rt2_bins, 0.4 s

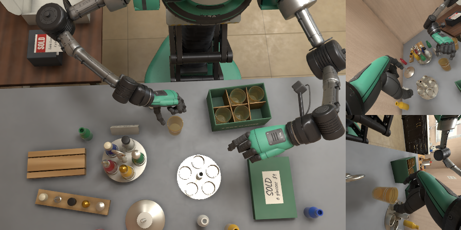R 448 -133 124, 50 29 -82, -50 86 0, 45, tips 15 6 125, 15 88 125, 6 44 74, -10 40 66, -22 40 59. L 597 51 315, 7 -28 -96, -16 94 -29, 45, tips 15 -5 124, 15 -88 125, 6 -43 74, -10 -40 66, -21 -39 60. Base. Camera 758 -156 1182, -28 2 -96, 4 100 1

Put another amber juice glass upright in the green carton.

0 138 130 109 130 128 128 148 128 130 128 128 126 128 128 128 128 128 128 128 128 128 128 128 128 128 128 128 128 135 128 128 128 128 128 128 128 128 128 128 128 128 128 128 128 128 128 128
